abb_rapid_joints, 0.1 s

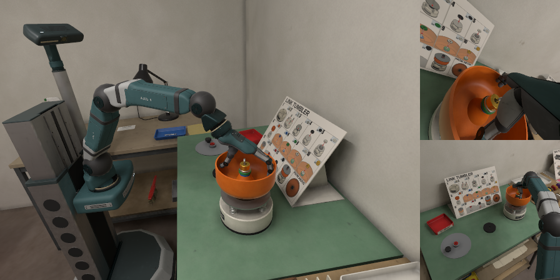R joints 29 25 72 46 0, 635 -297 177, 0 0 -100, 88 -48 0, 96, tips 12 -25 114, 20 128 108, 5 124 112. Torso joints 413. Camera 519 -873 575, 3 90 -44, 99 -7 -8
MoveAbsJ [28.6,24.8,71.7,46.4,0.0], vmax, fine, tool0;
g_MoveTo 96.0;
Set_thumb [12.1,-25.1,113.6];
Set_index [20.4,128.1,108.2];
Set_middle [4.6,123.8,112.2];
Set_torso [412.7];

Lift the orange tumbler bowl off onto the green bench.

MoveAbsJ [28.7,24.8,71.0,47.0,0.0], vmax, fine, tool0;
Set_thumb [24.0,-58.1,77.0];
Set_index [22.5,137.1,101.7];
Set_middle [0.7,155.7,85.3];
